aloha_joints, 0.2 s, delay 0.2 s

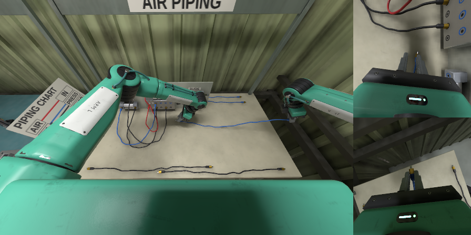R joints 84 77 -97 101 -118 95 -54, 499 -609 186, -10 -49 -87, -98 18 1, 13. L joints 87 -7 -122 69 87 -87 158, 589 -18 68, 7 49 -87, 99 -17 -1, 24. Torso joints 769. Base. Head 0 53. Camera 130 -4 691, 60 0 -80, 0 -100 0
[1.511, -0.119, -2.123, 1.203, 1.514, -1.524, 2.759, 0.21, 1.461, 1.343, -1.701, 1.763, -2.066, 1.658, -0.935, 0.12, 0.769, 0.000, 0.000, 0.000, 0.002, 0.926]

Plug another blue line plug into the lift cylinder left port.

[1.498, -0.125, -2.126, 1.176, 1.508, -1.519, 2.744, 0.21, 1.461, 1.343, -1.701, 1.762, -2.065, 1.658, -0.936, 0.00, 0.769, 0.000, 0.000, 0.000, 0.003, 0.926]
